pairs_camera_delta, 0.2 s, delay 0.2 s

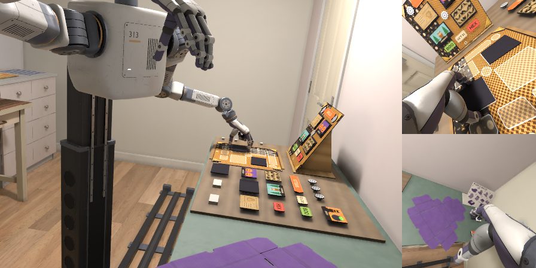R -36 -143 655, -10 96 26, 82 23 -52, 96, tips 15 -12 123, 21 106 124, 4 106 125, -13 107 122, -28 104 102. L 189 63 1705, -11 96 26, -99 -14 10, 70, tips 15 -4 124, 24 -89 125, 6 -89 125, -10 -40 65, -21 -39 58. Base. Camera 517, 10 -96 -26

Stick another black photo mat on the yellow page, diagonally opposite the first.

R: position x=+0 y=+0 z=+0 thumb thumb_x=+0 thumb_y=+0 thumb_z=+0 | L: position x=+0 y=-3 z=-1 grip=+5 thumb thumb_x=+0 thumb_y=+3 thumb_z=+0 index index_x=+0 index_y=-3 index_z=+0 middle middle_x=+0 middle_y=-3 middle_z=+0 ring ring_x=+0 ring_y=+0 ring_z=+1 little little_x=+0 little_y=+0 little_z=+0 | base forward=+0 left=+0 turn_left=+0.0
